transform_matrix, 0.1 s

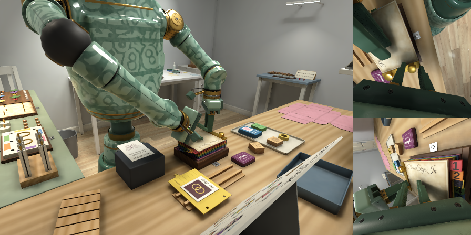R 391 134 897, 0 84 -54, -1 -54 -84, 25. L 359 206 892, 0 0 -100, -82 57 0, 33. Base. Camera 834 -365 1212, -71 60 -36, 64 77 3
right matrix: 1.000 -0.006 -0.005 0.391 0.001 -0.538 0.843 0.134 -0.007 -0.843 -0.538 0.897; gripper: 0.025
left matrix: -0.574 -0.819 0.004 0.359 -0.819 0.574 0.004 0.206 -0.005 -0.001 -1.000 0.892; gripper: 0.033
base: 0.000 0.000 0.000

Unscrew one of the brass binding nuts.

right matrix: 1.000 -0.006 -0.004 0.391 0.000 -0.540 0.842 0.134 -0.007 -0.842 -0.540 0.895; gripper: 0.026
left matrix: -0.907 -0.422 0.011 0.359 -0.422 0.907 0.007 0.206 -0.013 0.002 -1.000 0.892
